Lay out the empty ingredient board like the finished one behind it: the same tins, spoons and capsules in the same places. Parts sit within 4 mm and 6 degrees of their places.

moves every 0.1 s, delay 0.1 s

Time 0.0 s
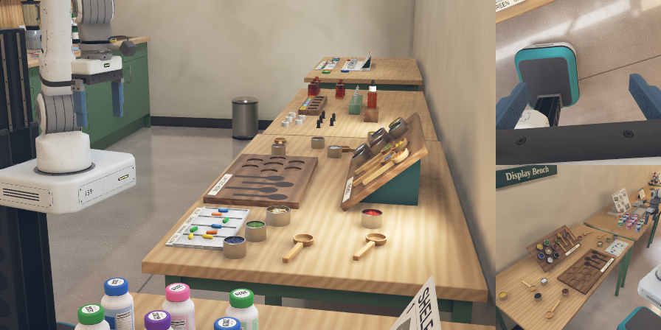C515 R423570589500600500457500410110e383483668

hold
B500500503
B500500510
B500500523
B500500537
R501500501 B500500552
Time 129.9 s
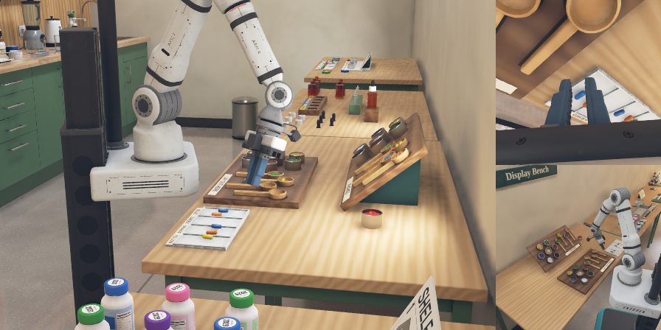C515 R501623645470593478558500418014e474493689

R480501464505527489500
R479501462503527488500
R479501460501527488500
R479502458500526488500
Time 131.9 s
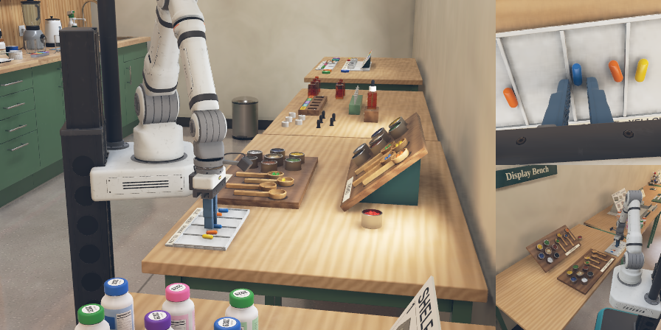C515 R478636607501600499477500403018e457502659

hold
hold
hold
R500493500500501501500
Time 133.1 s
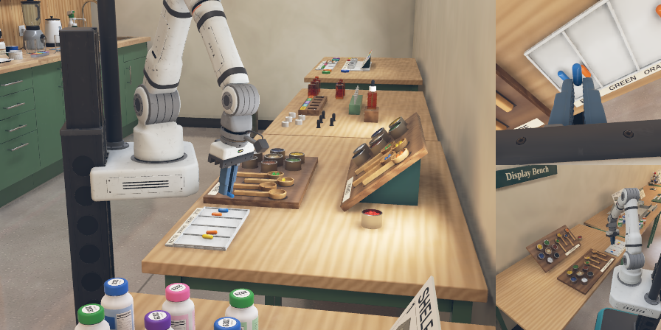C515 R487621627483597515432500426010e462495672

R519500538512529508500
R520499539513529506500
R521499539513529505500
R523499540513529504500
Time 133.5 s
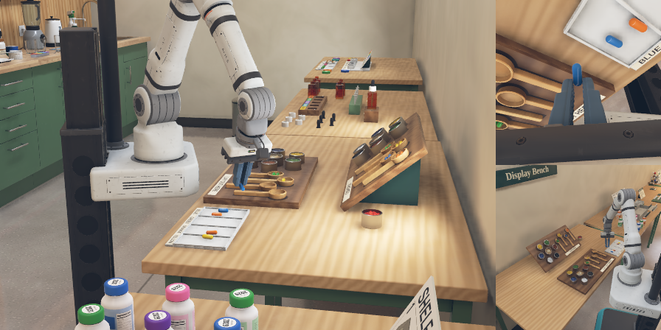C515 R497620646485590542406499467010e468498671

R524500541514529502500
R525501542514528500500
R527503542513527499500
R524506537510522499500
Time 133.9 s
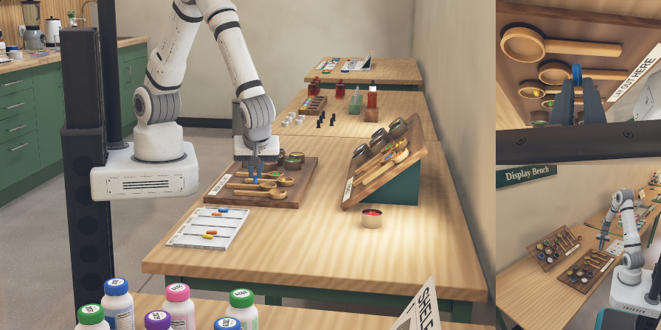C515 R506620662501581559400499503010e470499671

R517510526507514498500
R509509514504507498500
R504505505
hold
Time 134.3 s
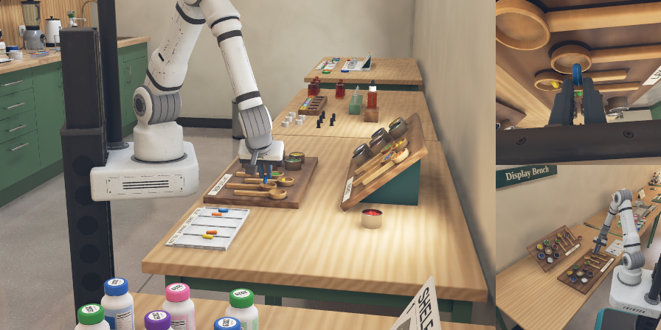C515 R512624671513575565402500521010e472500671

R500500500
hold
R500502500
R500506500500499500500
R499508500
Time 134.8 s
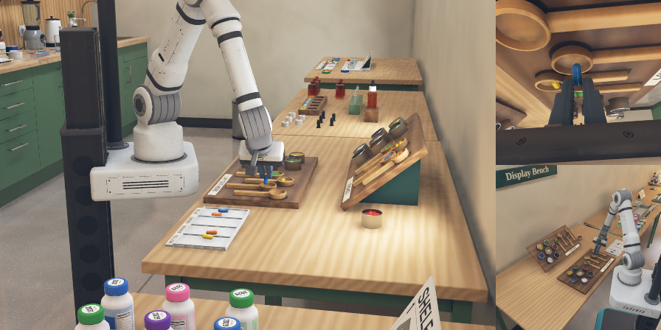C515 R512624671514575565402500521010e473500671

R499507500
R500505502
R501504503
R501503503
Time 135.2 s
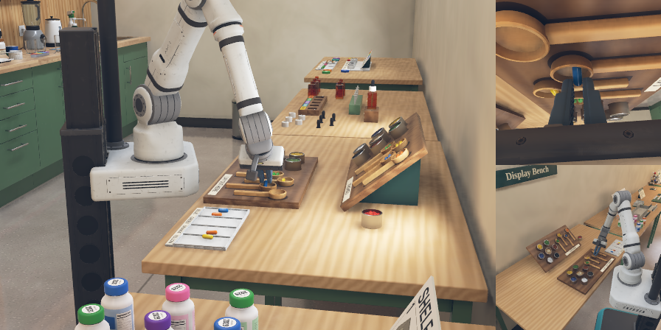C515 R512627672513575565402500520010e475502669

hold
hold
hold
R500500500499500500504
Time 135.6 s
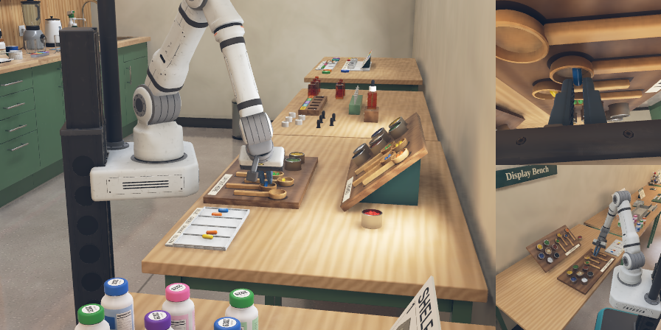C515 R512628672513575565402500520010e475502669

hold
R500500500500500500500
hold
hold
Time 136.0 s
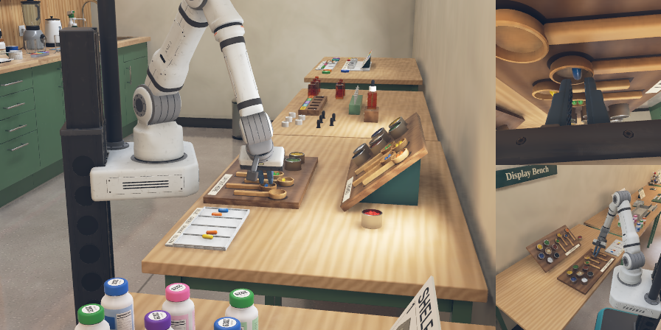C515 R512628672513575564402500520014e475502669

hold
R498491494500501500500
R495483487498504500500
R489485472495512501500
